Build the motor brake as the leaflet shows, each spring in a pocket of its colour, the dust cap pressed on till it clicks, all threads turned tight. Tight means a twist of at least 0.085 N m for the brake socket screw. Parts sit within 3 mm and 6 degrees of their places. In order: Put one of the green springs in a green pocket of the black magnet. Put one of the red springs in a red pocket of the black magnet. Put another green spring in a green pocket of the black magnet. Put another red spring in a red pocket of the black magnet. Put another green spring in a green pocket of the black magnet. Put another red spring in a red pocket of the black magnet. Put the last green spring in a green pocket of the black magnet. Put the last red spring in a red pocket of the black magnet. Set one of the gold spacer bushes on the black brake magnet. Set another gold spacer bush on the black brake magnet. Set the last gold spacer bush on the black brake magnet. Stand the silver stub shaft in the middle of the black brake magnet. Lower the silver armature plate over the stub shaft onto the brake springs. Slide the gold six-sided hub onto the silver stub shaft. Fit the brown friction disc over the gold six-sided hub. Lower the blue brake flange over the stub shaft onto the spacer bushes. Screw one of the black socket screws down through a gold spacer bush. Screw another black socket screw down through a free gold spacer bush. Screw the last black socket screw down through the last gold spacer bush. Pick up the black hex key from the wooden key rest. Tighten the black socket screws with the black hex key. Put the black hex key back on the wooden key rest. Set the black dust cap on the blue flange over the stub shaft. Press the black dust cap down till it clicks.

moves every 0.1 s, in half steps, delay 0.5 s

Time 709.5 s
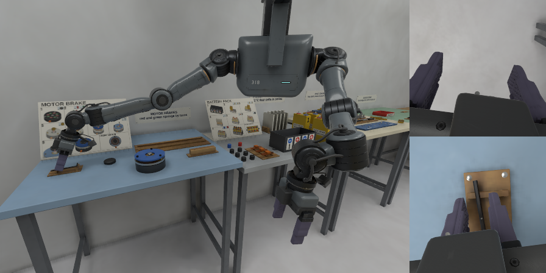C518 R346597428463591479451500587028e447527474 L557603354487599499482499598082e615534411

hold
hold
hold
hold
hold
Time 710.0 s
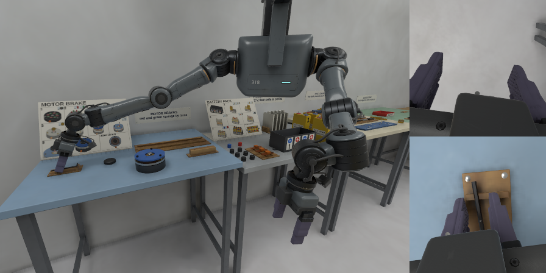C518 R346598428463591479451500587028e447526474 L557603354487599499482499598082e615534411

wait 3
R500496500 L500498500
R500488500e498486500 L500490500e500490500
R500478500e498472498 L500476500e500478500
R498466500e498462498 L498466500e500466500
R500458500e500460500 L500460500e500460500
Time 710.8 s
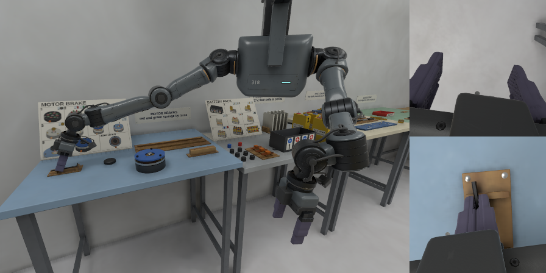C518 R346598428463591479451500587005e447526474 L557603354487599499482499598082e615534411

R500450500e502462502 L500450500e500454498
R502446500e504466502 L500446500e498454498
R502452500e502462502 L500452498e498456498
R500456500e500456500 L500456500e500456500
R500458500e498456498 L500458502e500458500
